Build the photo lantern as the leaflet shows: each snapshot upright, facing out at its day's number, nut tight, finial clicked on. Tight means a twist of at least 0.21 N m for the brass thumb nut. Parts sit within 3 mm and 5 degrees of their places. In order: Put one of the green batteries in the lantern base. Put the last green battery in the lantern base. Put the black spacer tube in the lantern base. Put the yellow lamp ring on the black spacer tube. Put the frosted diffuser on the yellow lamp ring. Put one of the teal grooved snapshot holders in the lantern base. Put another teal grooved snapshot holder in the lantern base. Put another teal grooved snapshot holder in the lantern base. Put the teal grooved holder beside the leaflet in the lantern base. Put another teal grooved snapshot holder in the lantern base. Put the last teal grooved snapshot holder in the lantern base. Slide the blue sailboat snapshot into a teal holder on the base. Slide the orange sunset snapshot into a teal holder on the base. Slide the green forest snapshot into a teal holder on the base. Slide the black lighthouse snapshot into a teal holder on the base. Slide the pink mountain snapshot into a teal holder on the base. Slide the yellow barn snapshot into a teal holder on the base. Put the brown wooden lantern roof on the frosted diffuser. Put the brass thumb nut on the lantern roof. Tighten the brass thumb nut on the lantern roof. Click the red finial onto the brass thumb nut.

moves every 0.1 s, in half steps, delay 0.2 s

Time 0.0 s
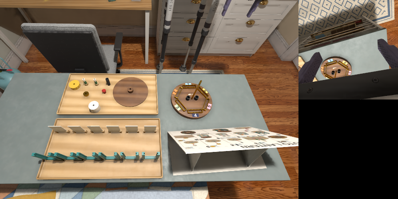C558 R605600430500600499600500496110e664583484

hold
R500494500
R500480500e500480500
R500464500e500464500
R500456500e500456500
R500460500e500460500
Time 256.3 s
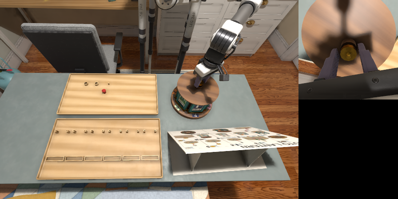C558 R562638355500600500422500437038e609572433

R500500500500386500500
R500500500500386500500
R500498500500388500462
R500500500500422500500
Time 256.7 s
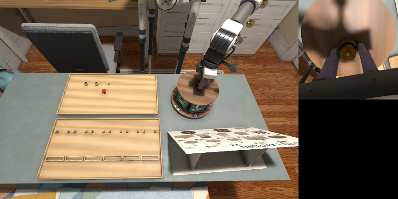C558 R562638355500600500495500400038e608568433

R501500502500466500500
R500500500
hold
hold
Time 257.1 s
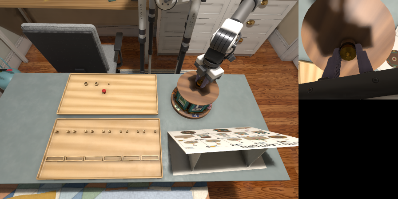C558 R562638355500600500549500413027e607565433

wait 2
R500500500500548500500
R500500500500594500500e504520499
R500500500500612500500
R500500500500612500500
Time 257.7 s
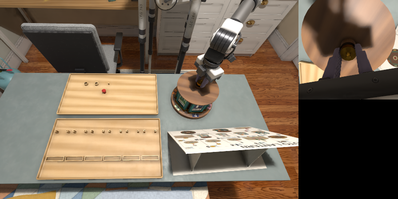C558 R562638355500600500538500407027e608565433

R500500500500614500500
R500500500501614502500
R500500500501614502500e504524499
R500500500500614500500
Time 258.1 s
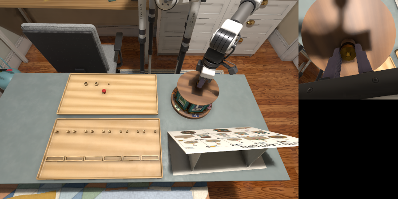C558 R562638355500600500457500410027e608570433

R500500500500614500500
R500500500501614502500
R500500500501614502500
R501500502500614500500
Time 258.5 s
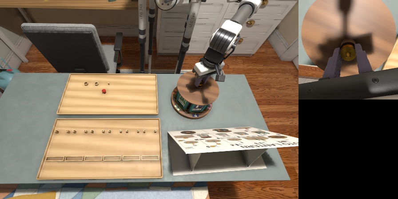C558 R562638355501600500404500471027e609574433

R501500502500614500500
R501500502503614501500e500516496
R501500502503612501500
R502500499502612499500
